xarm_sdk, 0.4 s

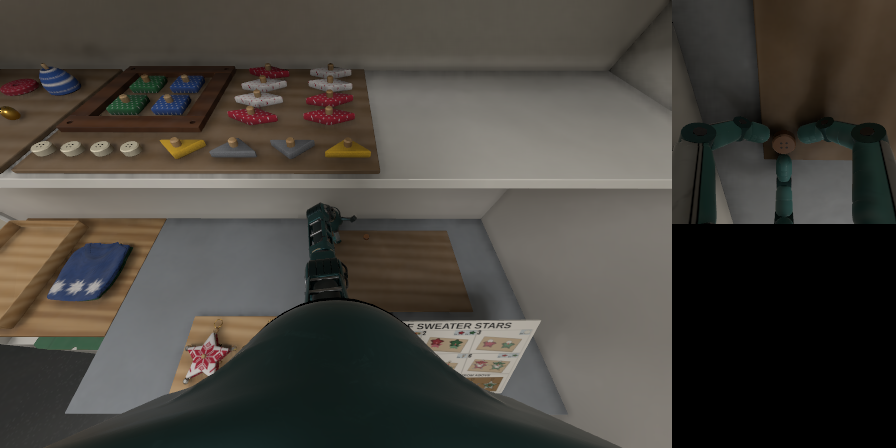R 607 27 7, 0 0 -100, -88 48 0, 35, tips 0 -26 136, 22 13 136, -23 13 136. Base. Camera 102 0 833, 56 0 -83, 1 -100 0
arm.set_servo_cartesian([607.5, 26.6, 6.8, 180.0, 0.0, -118.8])
arm.set_gripper_position(203)
arm.move_thumb(0.0, -26.4, 136.4)
arm.move_index(22.0, 12.7, 136.1)
arm.move_middle(-22.5, 13.0, 136.2)
base.move(0.0, 0.0, 0.0)

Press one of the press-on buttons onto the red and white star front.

arm.set_servo_cartesian([607.6, 26.4, 6.5, 180.0, 0.0, -118.9])
arm.set_gripper_position(144)
arm.move_thumb(0.0, -20.4, 136.4)
arm.move_index(18.0, 10.7, 136.1)
arm.move_middle(-18.5, 11.0, 136.2)
base.move(-0.1, 0.0, 0.0)
